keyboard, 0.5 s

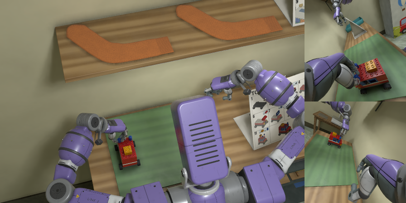R 282 1349 1008, 0 100 0, -97 0 24, 25, tips 16 19 106, 16 74 108, 6 43 74, -10 40 66. L -142 1446 861, 2 100 -1, -87 1 -49, 7, tips 15 -36 124, 24 -58 125, 6 -58 125, -10 -43 56. Base. Camera 2361, 0 81 59, 100 0 0

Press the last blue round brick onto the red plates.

L> f5 x7 thumb 0 -1 0
